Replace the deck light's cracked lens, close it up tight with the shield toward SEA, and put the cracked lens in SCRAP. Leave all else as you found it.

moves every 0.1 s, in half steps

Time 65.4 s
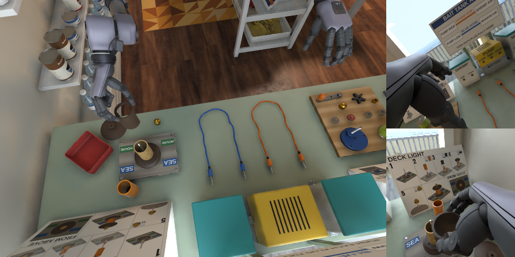C565 R440630326545580461435500424052t515513625i523580626m505580626r488543556l472540551e422603441 L589617362498592461481538590096t515512623i526395624m505394625r484394622l460398603e563604477

R477570570498518499500
R483592549500508500500
R491604525
R495604511
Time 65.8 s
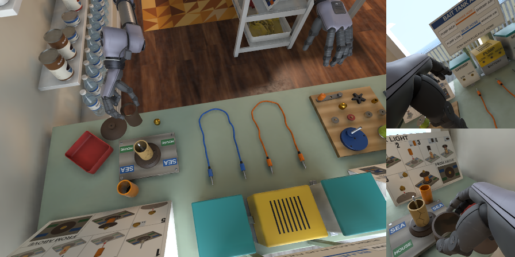C565 R437650335543580458431499428052t515513625i523580626m505579626r488543556l472540551e426601454 L589617362498592461481538590096t515512623i526395624m505394625r484394622l460398603e562604477

R499592502
R500570500
R500548500
R500532500t501513499i500494500m500493499
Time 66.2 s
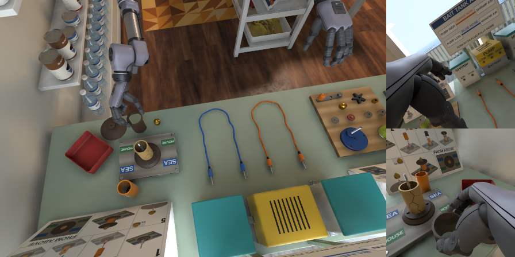C565 R437664335543580458431499428052t515513625i523580626m505580626r488543556l472540551e430603451 L589617362498592461481538590096t515512623i526395624m505394625r484394622l460398603e562604477

R500516500t500504500i500498500m500498500
Rt500499500i500501500m500501500
hold
Ri500501500m500501500
Rt500499500i500501500m500501500
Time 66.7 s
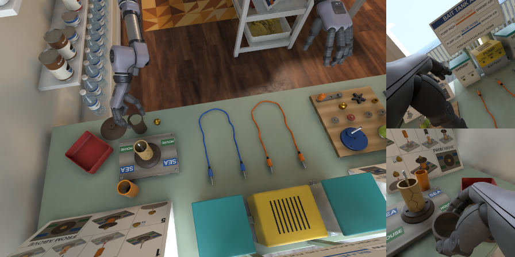C565 R437665335543580458431499428055t515511625i524581626m505582626r488543556l472540551e431604451 L589617362498592461481538590096t515512623i526395624m505394625r484394622l460398603e562604477

Rt500497500i500503500m500503500
Rt500495500i500504500m500505500r500499503l500499502
Rt500497500r500498506l501498505
Rm500502500r500497507l501498507
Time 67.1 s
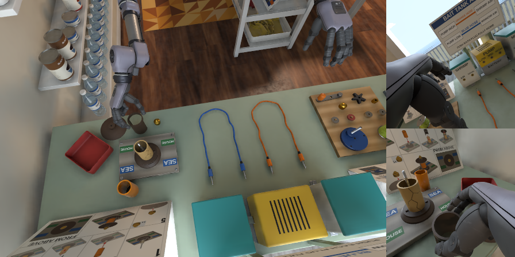C565 R437665335543580458431499428064t515507625i524585626m505586626r488541560l473538554e431604451 L589617362498592461481538590096t515512623i526395624m505394625r484394622l460398603e562604477

Rr500498506l500499505
Rr500499504l500500504
hold
hold
R500478500t500499500i500502500m500501500r500500501
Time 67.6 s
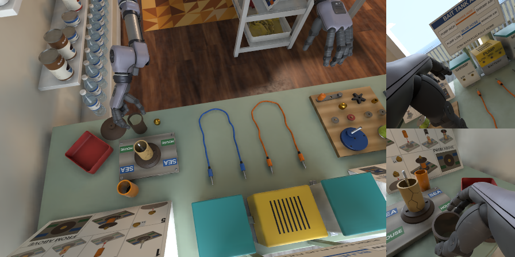C565 R437665335543580458431499428064t515507625i524585626m505586626r489540565l473538559e431604451 L589617362498592461481538590096t515512623i526395624m505394625r484394622l460398603e562604477

R499452497
R500436488501498498500
R504432472499494497500
R508440443497488498500
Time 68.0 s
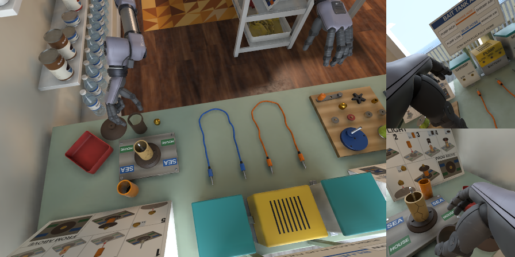C565 R437653332545579459432500427066t515506625i524587626m505587626r489540566l473538559e427602451 L589617362498592461481538590096t515512623i526395624m505394625r484394622l460398603e562604477

R512454418497484498500
R514466407498482496500
R516476411498482496500
R519500429499486497500
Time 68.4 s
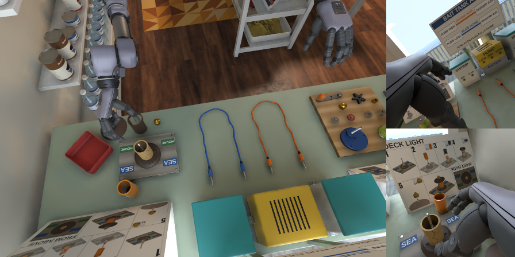C565 R440645314552577463442500419066t515506625i524587626m505587626r489540566l473538559e425605434 L588617362498592460481538590096t515512623i526395624m505394625r484394622l460398603e562604477

R524526447498492499500m500498500
R528550468t500503500i500497500m500495500
R527558479500500500500
R524550484t500504500i500496500
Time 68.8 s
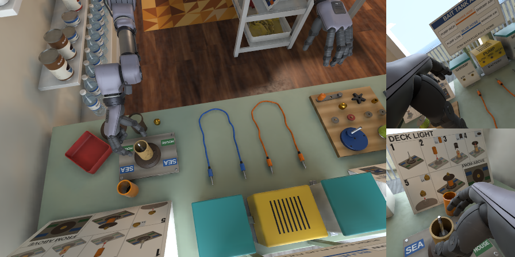C565 R446654305554577465445500416061t515508625i524585626m505583626r489540566l473538559e433608424 L589617362498592461481538590096t515512623i526395624m505394625r484394622l460398603e562604477

R515536491t500503500i500497500
R508520495t501503500i500499500m500497499
Rt500499500i500499500m500500499
Rt500501500m500499500
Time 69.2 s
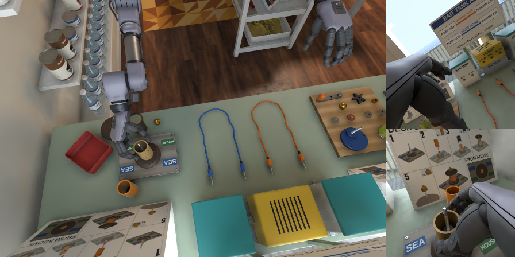C565 R448659304553577465445500416056t515511625i524583626m505581625r489540566l473538559e437608422 L589617362498592461481538590096t515512623i526395624m505394625r484394622l460398603e562604477

Rt500506500i500497500m500497500r500500499l500500499
Rt500501500i500499500m500499501r500501500l500499500
Rt500502500i500496500m500497500r500500501
Rt500504500i500495500m500495500r500500501l500500501
hold
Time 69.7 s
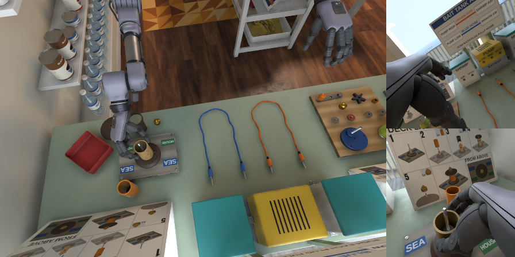C565 R448659304553577465445500416048t515515625i523578626m505577625r489540567l473537559e437608422 L589617362498592461481538590096t515512623i526395624m505394625r484394622l460398603e562604477

Rt500504500i499494500m500495500
Rt500499500i499494500m500499500
Rt500501500i500498500
Rt501508499i500498499m500497499r500500499l500500499
Rt501516497i500495498m500494498r500500497l500500497
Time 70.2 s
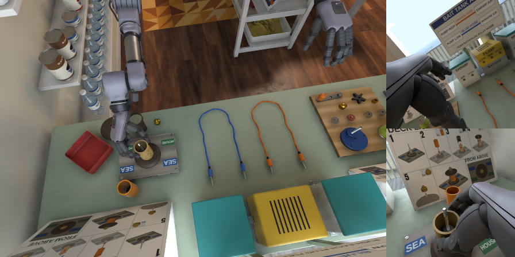C565 R448659304553577465445500416044t515515625i523574626m505575625r489540566l473538560e437608422 L589617362498592461481538590096t515512623i526395624m505394625r484394622l460398603e562604477

Rt501519497i499492499m500492498
Rt501516497i499492499r500500497l500500497
Rt501516497i499491499m500491498r500500497l500500498
Rr500500497l500500498
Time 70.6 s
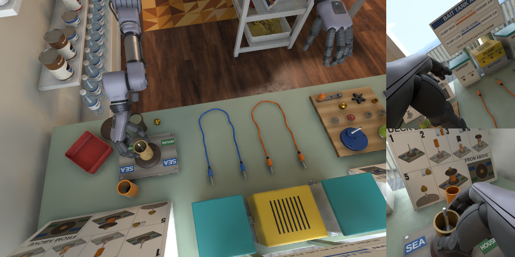C565 R448659304553577465445500416042t515518624i523574626m505574625r489540562l473538556e437608422 L589617362498592461481538590096t515512623i526395624m505394625r484394622l460398603e562604477

Rr500500497l500500498
R500498500
R500482500r500501497l500501498
R500460500
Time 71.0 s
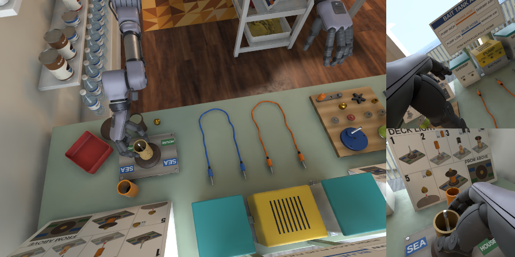C565 R448656304553577465445500417042t515517624i523574626m505574625r488541558l473538553e436608422 L589617362498592461481538590096t515512623i526395624m505394625r484394622l460398603e562604477

R500432500
R500410500r500501498l500501498
R498398499
R493400500500500500500
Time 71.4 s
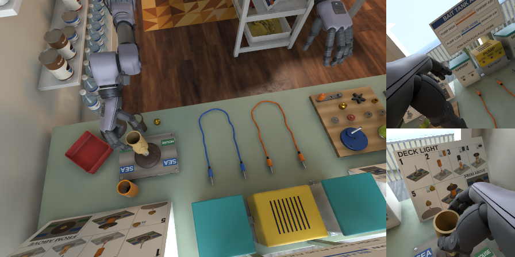C565 R448637304553577465445500417042t515517624i523574626m505574625r488542556l472539551e432608423 L589617362498592461481538590096t515512623i526395624m505394625r484394622l460398603e562604477

R480422502500506500500
R462452504500514500500
R439486506500524500500
R416514509500532500500
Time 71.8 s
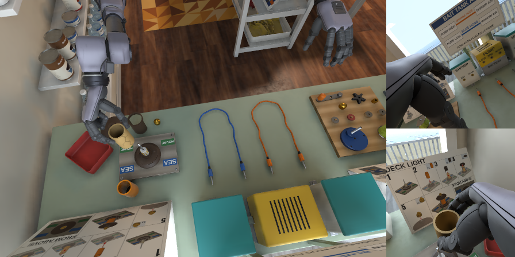C565 R437629305548577458434500425042t515517624i523574626m505574625r488542556l472539551e424605424 L589617362498592461481538590096t515512623i526395624m505394625r484394622l460398603e562604477

R406528509500538500500
R405532508500538500500
R402534509500538500500
R401536511500538500500
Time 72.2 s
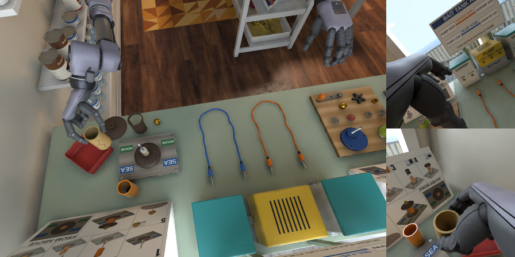C565 R416636306535577447416501446042t515517624i523574626m505574625r488542556l472539551e414601427 L589617362498592461481538590096t515512623i526395624m505394625r484394622l460398603e563604477

R402536509499540502500
R406534509499538502500
R427524506500530500500
R447518505500522500500
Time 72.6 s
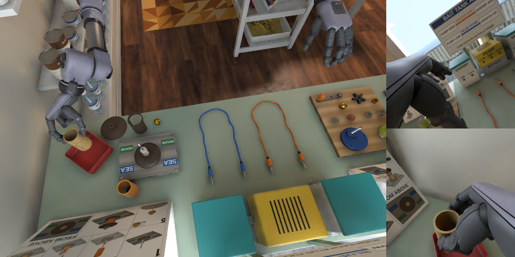C565 R397642308521577439405501468042t515517624i523574626m505574625r488542556l472539551e408598427 L588617362498592461481538590096t515512623i526395624m505394625r484394622l460398603e562604477

R473510502
hold
hold
hold
hold
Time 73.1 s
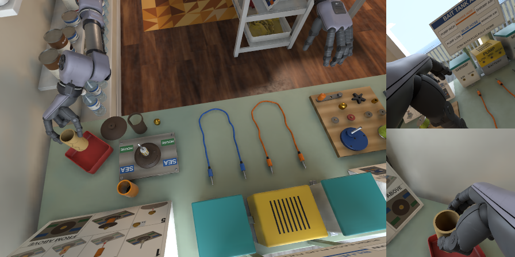C565 R395643308519577439404500471042t515517624i523574626m505574625r488542556l472539551e408598426 L589617362498592461481538590096t515512623i526395624m505394625r484394622l460398603e562604477

R494520498
R489544498
R489568498
R491582499500502500500
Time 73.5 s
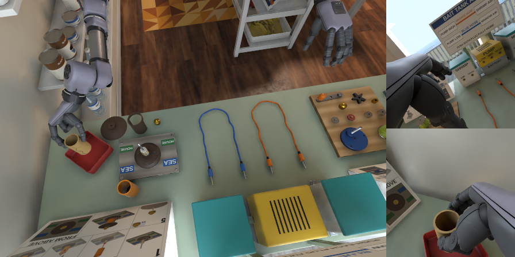C565 R393654308519577439404500471042t515517624i523574626m505574625r488542556l472539551e411600425 L589617362498592461481538590096t515512623i526395624m505394625r484394622l460398603e562604477

R496572500
R499558502
R500540500
R500528500t501513498i500494499m500494498r500501500l500501500
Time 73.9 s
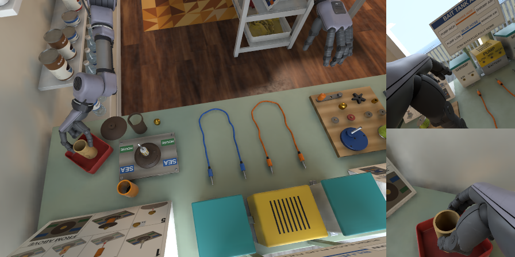C565 R393665308518577439404500472042t515517624i523574626m505574625r488542556l472539551e417602421 L589617362498592461481538590096t515512623i526395624m505394625r484394622l460398603e562604477

R500514500t500504500i500498500m500498500
Rt500499500i500501500m500501500r500499500l500499500
Rr500499500l500499500
Ri500501500m500501500
Rt500499500i500501500m500501500
Rt500497500i500503500m500503500
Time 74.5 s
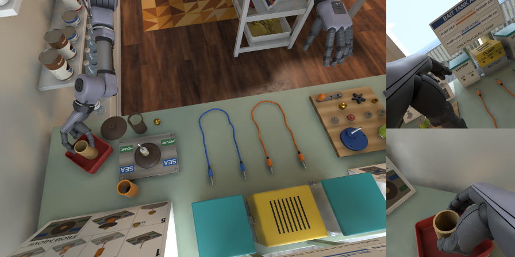C565 R393666308518577439404500472046t515515625i523576626m505576626r488542556l472539551e418603420 L589617362498592461481538590096t515512623i526395624m505394625r484394622l460398603e562604477

Rt500495500i501506500m500506500r500499503l500499502
Rt500497500i500504500m500504500r500499505l500499505
Rt501500500r500500507l500499506
Rt500501500r500499506l500499505
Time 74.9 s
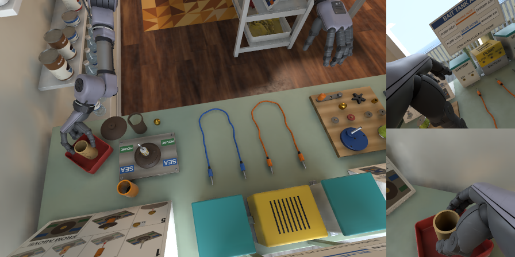C565 R393666308518577439404500472054t515512625i524581626m505581626r489541562l473538557e418603420 L589617362498592461481538590096t515512623i526395624m505394625r484394622l460398603e562604477

Rt500501500r500499504l500500503
Rr500499503l500500502
hold
hold
R500476500t500497500i500503500m500504500
